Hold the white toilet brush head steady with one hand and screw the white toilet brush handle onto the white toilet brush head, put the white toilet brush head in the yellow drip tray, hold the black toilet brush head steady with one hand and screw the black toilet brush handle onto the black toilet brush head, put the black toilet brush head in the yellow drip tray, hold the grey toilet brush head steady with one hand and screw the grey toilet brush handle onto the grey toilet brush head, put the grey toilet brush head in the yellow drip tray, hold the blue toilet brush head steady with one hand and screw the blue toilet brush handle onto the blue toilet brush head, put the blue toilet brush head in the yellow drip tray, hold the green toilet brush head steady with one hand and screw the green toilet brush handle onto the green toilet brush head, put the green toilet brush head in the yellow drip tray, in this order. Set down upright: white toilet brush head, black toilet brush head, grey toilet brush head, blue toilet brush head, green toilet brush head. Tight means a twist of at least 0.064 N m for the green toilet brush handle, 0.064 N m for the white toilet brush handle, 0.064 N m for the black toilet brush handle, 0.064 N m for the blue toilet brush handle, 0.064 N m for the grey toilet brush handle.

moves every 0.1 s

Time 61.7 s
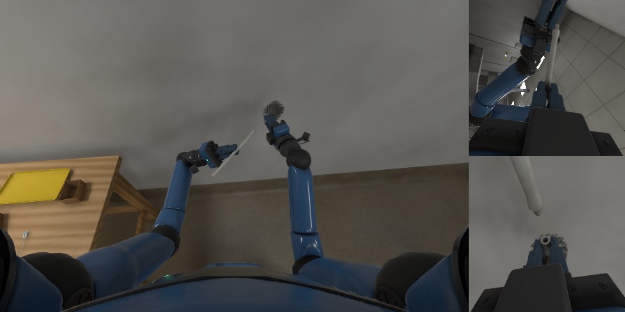C555 R530631391469513594484402508015e551652261 L500632354589455492458413528009e444647279 E500555

B467543516
B466543516
B466544516
B466545516
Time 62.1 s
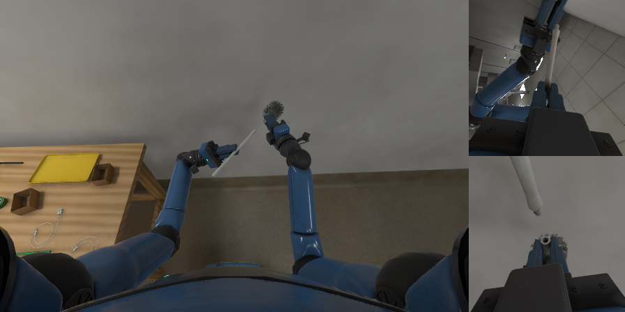C555 R530631391469513594484402508015e551652261 L500632354589455492458414528009e445647279 E500555

B466544516
B466544517
B466544517
B467544516
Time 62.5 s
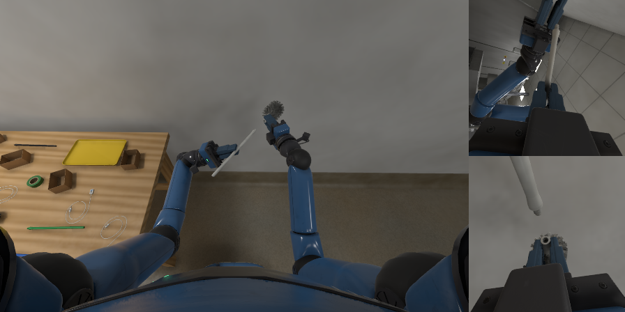C555 R530631391469513594484402508015e548652259 L500632354589455492458413528009e442647277 E500555

B468543515
B468542515
B468541515
B469541515
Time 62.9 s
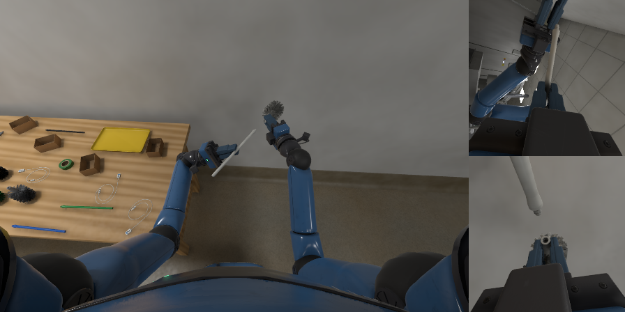C555 R530631391469513594484402508015e551652261 L500632354589455492458414528009e445647279 E500555

B470539515
B471538514
B472537513
B473536513
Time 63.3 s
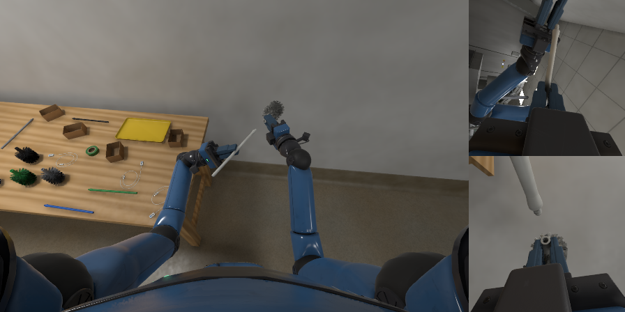C555 R530631391469513594484402508015e551652261 L500632354589455492458414528009e445647279 E500555

B474534513
B475532512
B477530511
B479528510
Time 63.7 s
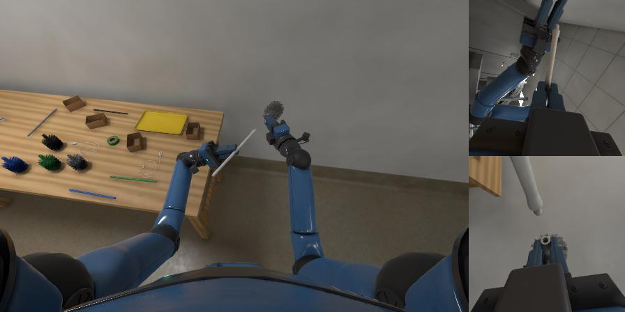C555 R530631391469513594484402508015e551652261 L500632354589455492458414528009e445647279 E500555

B480526509
B481525509
B483523508
B485520507
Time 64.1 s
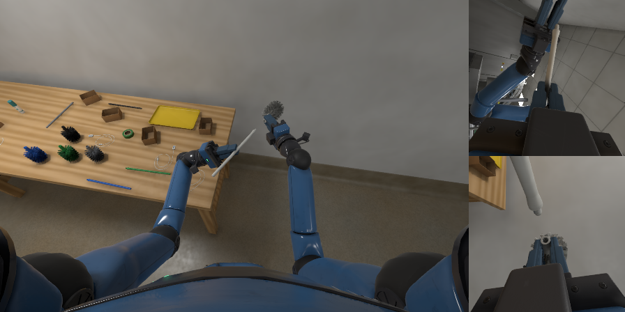C555 R530631391469513594484402508015e549652260 L500632354589455492458413528009e443647278 E500555

B487517507
B489515506
B490513505
B492511504
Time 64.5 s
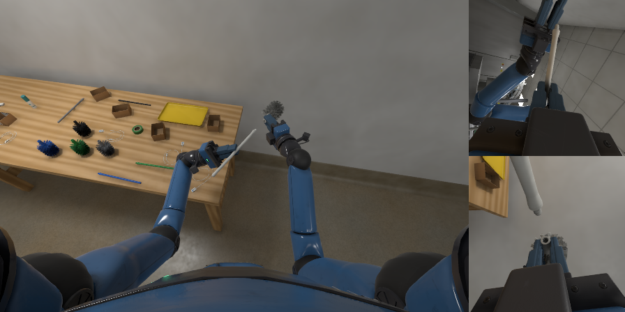C555 R530631391469513594484402508015e551652261 L500632354589455492458414528009e445647279 E500555

B494508503
B496505502
B498503501
B500503501
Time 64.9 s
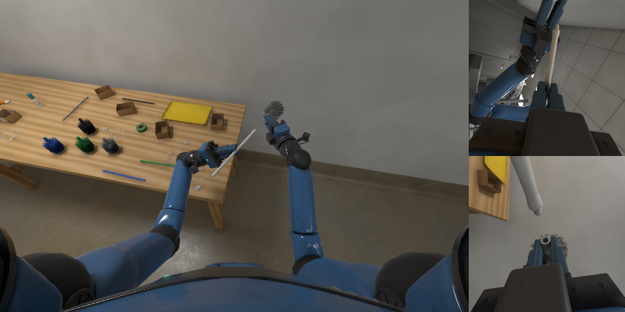C555 R530631391469513594484402508015e551652261 L500632354589455492458414528009e445647280 E500555

B501509502
B503518505
B505528508
B507538511
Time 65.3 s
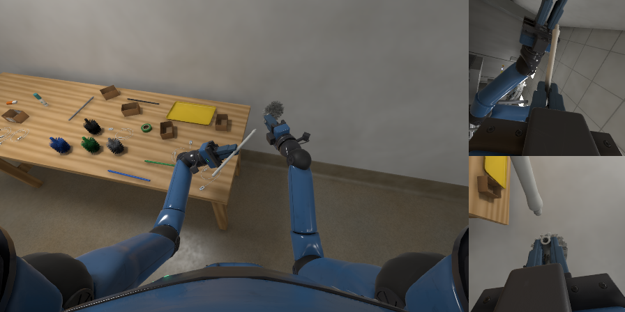C555 R529631391468513594485401508015e548652261 L499632354589455492459413528009e442647280 E500555

B508547513
B509553515
B510557517
B511561518
